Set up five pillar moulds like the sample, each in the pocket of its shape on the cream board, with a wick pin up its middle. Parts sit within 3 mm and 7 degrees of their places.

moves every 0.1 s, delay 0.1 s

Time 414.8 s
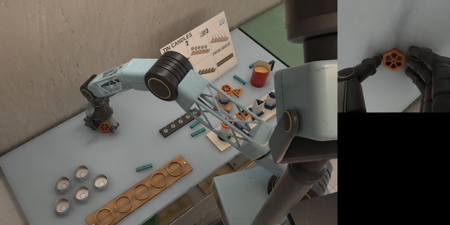C553 R421822472500600500413500549055t500461676i530540678m500539678r470539678e495680422

Ri500497500m500498500r500498500
Rt500503499m500497500r500498500
Ri500497500r500498500
Rt500503500m500498500r500498500
Rm500498500r500498500
Rt500502501i500496500m500495500r500496500
Rt500499500i500501500m500500501r500500501
Rt500502500i500499500m500499500r500499500
Rt500503499
Rt500504499m500498499r500499499
Ri500499500r500499500
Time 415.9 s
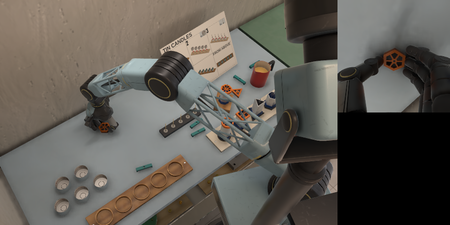C553 R421822472500600500413500549047t500465675i530534678m500536678r470534678e495680422

Ri500499500
Rm500497500
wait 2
R502491500
R507481501t500503500
R520472504i500499500
R536470507
R547471509500501500500m500496499r500499500
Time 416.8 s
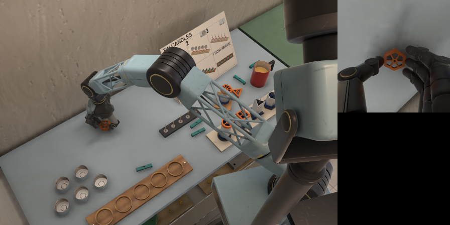C553 R424816472500600500413500549047t500466675i530534678m500536678r470534678e498674421

R552475509
R555479510499502499500i500499500
R555482510499502499500
R557484510499503499500
R557485510500503499500
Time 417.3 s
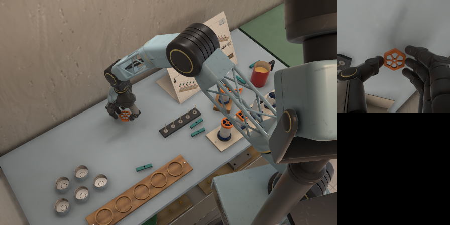C553 R449804476499600500414499551046t500466676i530532678m500536678r470533678e513654424

R557485511500504499500
R557486511500504499500
R557487511499504499500
R558488511499504499500
R557488510499505500500
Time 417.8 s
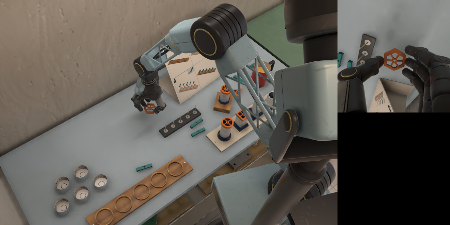C553 R478797481500600500417500556046t500466676i530532678m500536678r470533678e529640426

R557487510500505500500
R557487510500505499500
R558487511500505499500e528483499
R557488510500505499500e528484499
R557487510500505500500e530485499
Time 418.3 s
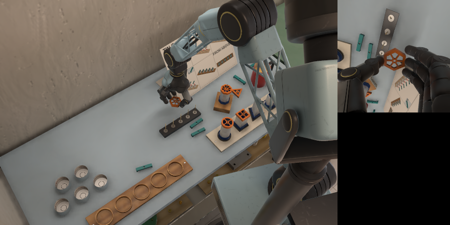C553 R507791486500600500422500563046t500466676i530532678m500536678r470533678e546630426

R558487510499505500500
R558487511499505499500
R557487511500505499500
R557488510500505499500
R557487510500505500500
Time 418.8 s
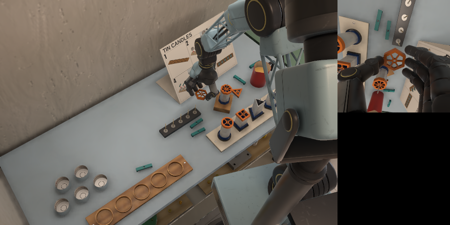C553 R536784490500600500428500569046t500466676i530532678m500536678r470533678e562623426

R558488510499505500500
R557487510500505500500
R557488510500505499500
R557487510500505499500
R558488510500504499500
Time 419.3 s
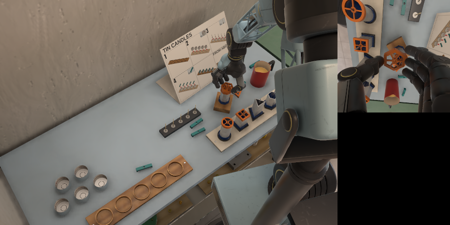C553 R565778495500600500434500575046t500466676i530532678m500536678r470533678e577618424

R558488511500504500500
R558489510500503500500
R558491511500503500500
R558493510500503499500e520501504
R558496510e519503507
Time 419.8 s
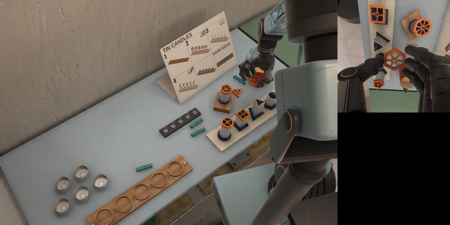C553 R594772499499600500439499579046t500466676i530532678m500536678r470533678e590617423

R557500510500502499500e521506509
R554509510e523510514
R548517508e522514518
R531522505500500500500e515513518
R514521502
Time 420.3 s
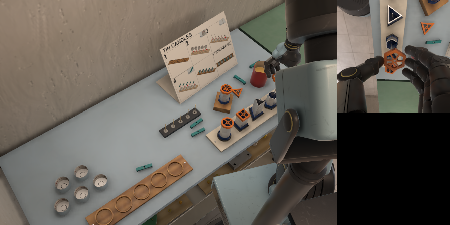C553 R622774504500600500441500581046t500466676i530532678m500536678r470533678e602620429

R503513501
hold
R500500500
hold
hold
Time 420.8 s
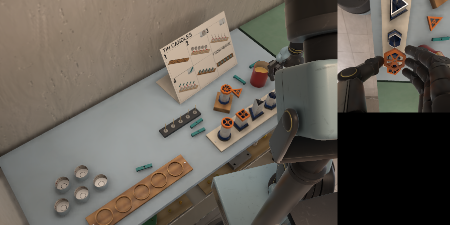C553 R626780505500600500441500581046t500466676i530532678m500536678r470533678e604624433

R494505496
R489510491
R487516490
R490518491
R494516495
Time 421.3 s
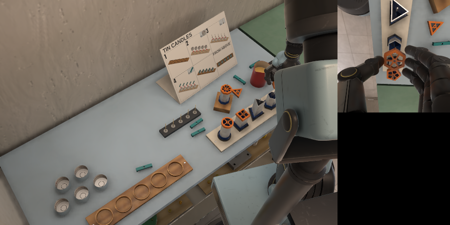C553 R621786501500600500441500581046t500466676i530532678m500536678r470533678e603625435

R498512498
R499510500
R500511500
R500516500
R500521500
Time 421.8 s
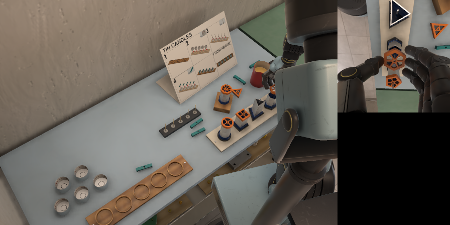C553 R621791501500600500441500581046t500466676i530532678m500536678r470533678e603627438

R500524501
R500521501
R500516500
R500511500
R500507500
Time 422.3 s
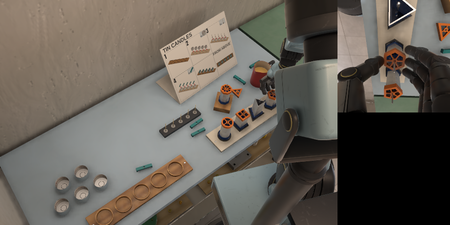C553 R621801501500600500441500581046t500466676i530532678m500536678r470533678e604633444

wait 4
Rt500502500m500498500
Rt500501500m500499500
Rt500499500i500501500m500501500r500501500
hold
Rt500498500i500502500m500501500r500502500
Rt500498500i500502500m500502500r500502500
Rt500494500i500505500m500505500r500505500
Rt500494500i500506500r500505500
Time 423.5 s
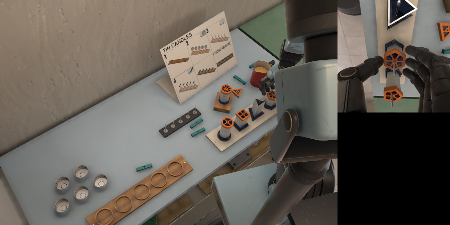C553 R621802501500600500441500581050t500464676i530534678m500538678r470534678e605634445

Rm500503500
Rm500499500
hold
hold
R500491500t500496500i500503500m500502500r500504500
R498482500t500495500i500505500m500504500r500505500
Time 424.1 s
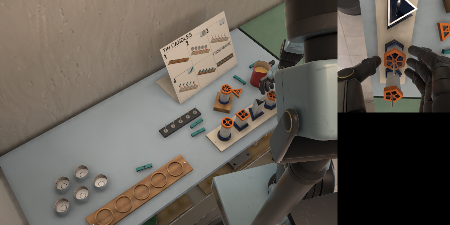C553 R621802501500600500441500581058t500459676i530539678m500540678r470539678e605634445

R493469500500501499500
R485464500500502500500
R471468505500507500500
R459480508499513500500
R451498514499520500500
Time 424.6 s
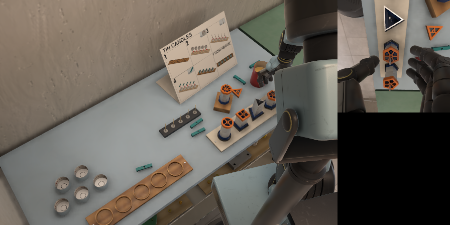C553 R615789502500600501445500583066t500455676i530544678m500544678r470544678e599626437

R451512519500524500500
R456522523500525500500
R462528526500522500500
R468535526501517500500
R475540524501511500500
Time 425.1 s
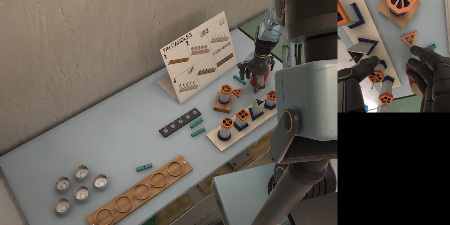C553 R592794512500600499480501598066t500454676i530544678m500544678r470544678e581633444

R483543519501506500500
R489543513e490534526
R495536507
R498526502
R500513501
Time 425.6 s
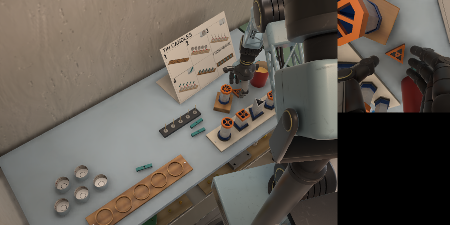C553 R584816521501600499492501600066t500454676i530544678m500544678r470544678e574652459

hold
hold
hold
hold
R501503500t500502500i500497500m500497500r500497500
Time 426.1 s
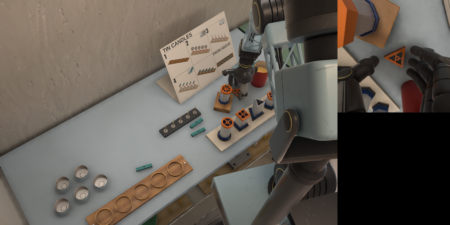C553 R584818521500600500491500600066t500454676i530544678m500544678r470544678e574652459

R501507500t500503500i500499500m500498500r500499500
R501509500t500501500
R500509500t500501500
R500505499t500504500i500498500m500498500r500498500
R500502499t500501500i500499500m500499500r500499500
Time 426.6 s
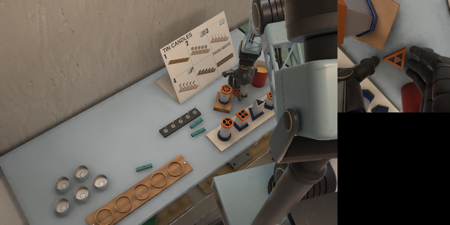C553 R584821521500600500491500600063t500456676i530543678m500542678r470543678e574654461

Rt500502500m500499500
Rt500501500i500499500m500498500r500499500
Rt500505500i500495500m500495500r500495500
Rm500495500
Rt500505500m500495500r500495500
Rt500504500i500495500m500495500r500495500
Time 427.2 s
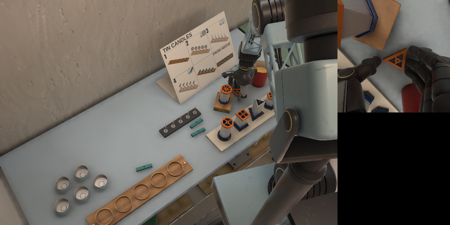C553 R584822521500600500491500600054t500460676i530539678m500538678r470539678e574655461

Rt500503500r500496500
Rt500501500i500501500m500499500r500499500
Rt500504499i500501500m500498499
hold
Rt500505499i500498500m500497499r500499500
hold
Rr500498500
Ri500499500
hold
R500495500
R501486499
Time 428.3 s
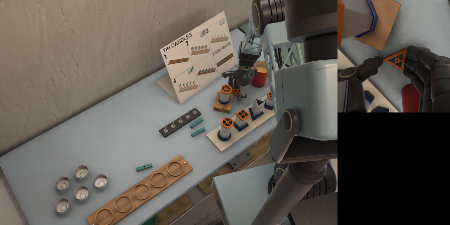C553 R584822521500600500491500600049t500463676i530536678m500535678r470535678e574655461

R503473495
R506461488500501500500
R510454481500504500500
R513452474500508500500
R516455468499513500500
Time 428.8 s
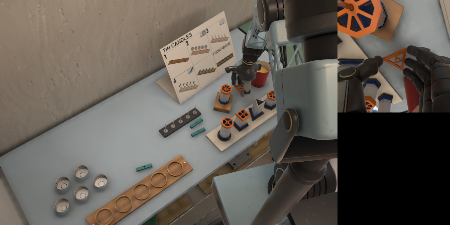C553 R586807516500600501493499600048t500464676i530536678m500535678r470535678e575643452

R518457464499517500500
R520460461499520500500
R521462460499522500500
R522466459499521500500
R521470459499517500500
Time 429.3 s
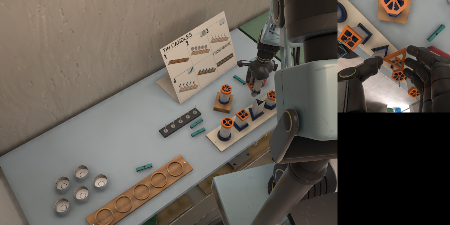C553 R595786498500600501523499597048t500464676i530536678m500535678r470535678e578624432

R518482465499512500500
R512498477
R506508489499502499500
R502507496
hold
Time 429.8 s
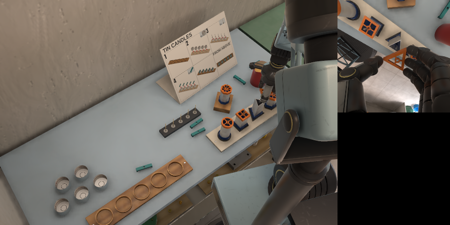C553 R602780484500600500540500592048t500464676i530536678m500535678r470535678e580616421

hold
hold
hold
R500500500
R499503501
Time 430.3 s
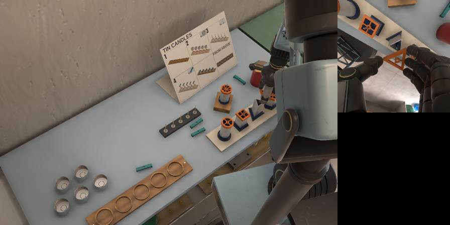C553 R602780483500600500540500592048t500464676i530536678m500535678r470535678e580616421

R495509503499499500500
R492514504e493510514
R492518504499499500500e493511516
R495517502e496510515
R498514500e500508511
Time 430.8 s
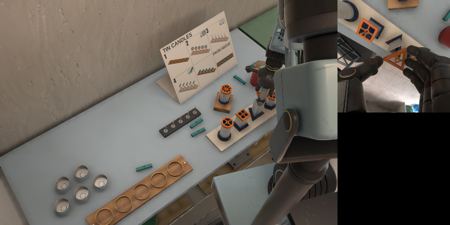C553 R600786485500600499539501592048t500464676i530536678m500535678r470535678e578620426

R500510500e501506508
R500509500e502505507
R500510500e502506508
R501513500e502508511
R501514500e502508511
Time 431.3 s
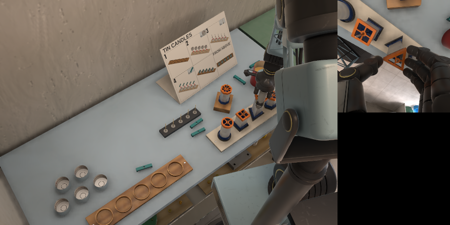C553 R600792485500600499539501592048t500464676i530536678m500535678r470535678e578623431

R500512501e502507510
R500509500e502505507
Re501502503
hold
hold
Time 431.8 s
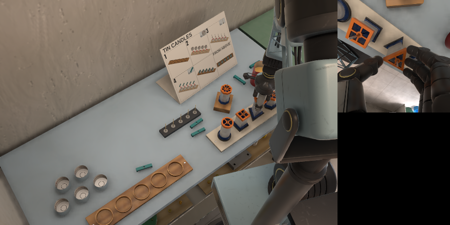C553 R600796485500600499539501592048t500464676i530536678m500535678r470535678e579626435

hold
Rt500502500m500499500
Rt500501500i500499500m500499500r500499500
Rt500499500i500501500m500501500r500501500
Rm500501500
Rt500499500i500502500m500502500r500502500
Rt500498500i500502500m500502500r500502500
Rt500495500i500505500m500505500r500505500
Ri500504500m500504500
Ri500502500
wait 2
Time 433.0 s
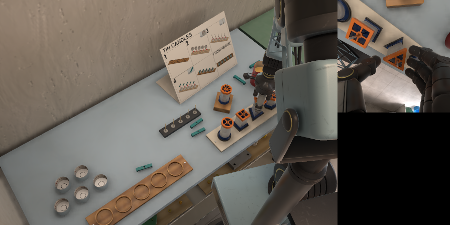C553 R600796485500600499539501592060t500457676i530541678m500541678r470541678e579626435

Rt500499500
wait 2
R500491500
R500480500t500498500i500501500m500502500r500502500
R500465500t500495500i500505500m500505500r500505500
R500455499t500491500i500508500m500508500r500508500
R500447497t500489500i500511500m500511500r500511500
R500446492t500488500i500512500m500512500r500512500
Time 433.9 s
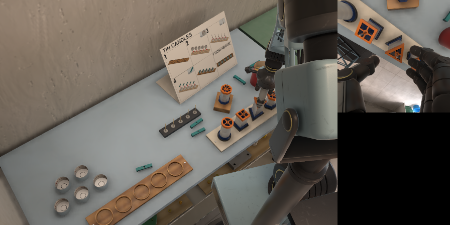C553 R600784485500600499539501592068t500454676i530545678m500545678r470545678e578619425

R500452479t500487500i500512500m500512500r500512500
R500462465i500509500m500509500r500509500
R500475454500500500500
R500484452
R500492460
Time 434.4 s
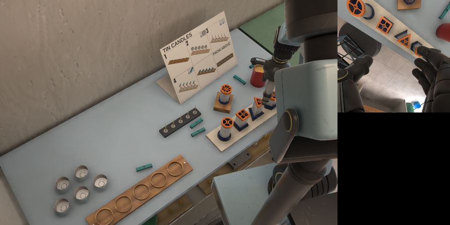C553 R599763472500600500539500592097t500439676i530559678m500560678r470560678e581606400

R500495473
R500498486
hold
hold
R500500501500500500500
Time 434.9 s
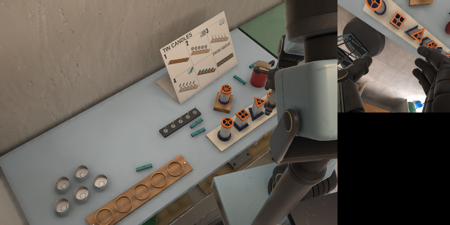C553 R599760460500600500539500592099t500438676i530560678m500560678r470560678e586602388

R500500500
hold
hold
hold
hold
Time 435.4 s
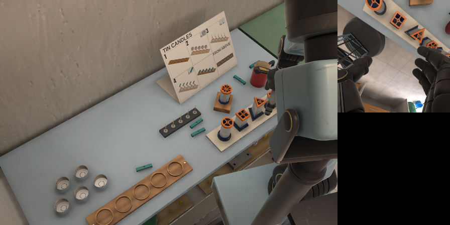C553 R599760460500600500539500592099t500438676i530560678m500560678r470560678e586602388

hold
hold
hold
hold
hold
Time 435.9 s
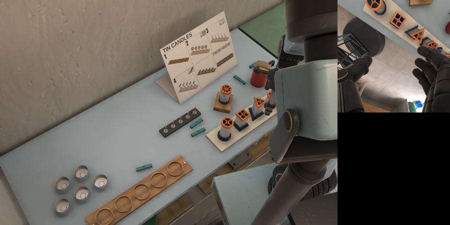C553 R599760460500600500539500592099t500438676i530560678m500560678r470560678e586602388

done
